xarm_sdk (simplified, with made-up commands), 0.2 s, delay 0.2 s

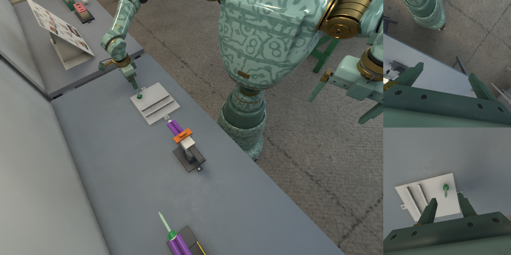R 468 -412 110, -2 -1 -100, -29 -96 1, 50. L 338 334 338, 0 0 -100, 0 100 0, 110. Base. Camera 773 239 736, -37 -36 -85, -61 79 -7
right.set_servo_cartesian([468.2, -411.8, 110.4, 179.3, 0.8, -16.7])
right.set_gripper_position(385)
left.set_servo_cartesian([337.5, 333.9, 338.1, -180.0, 0.0, -179.9])
left.set_gripper_position(850)
base.move(0.0, 0.0, 0.0)

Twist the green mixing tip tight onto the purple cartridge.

right.set_servo_cartesian([468.4, -410.5, 77.9, 179.8, 0.7, -16.7])
left.set_servo_cartesian([337.5, 334.1, 338.0, -180.0, 0.0, -179.9])
base.move(0.0, 0.2, 0.0)
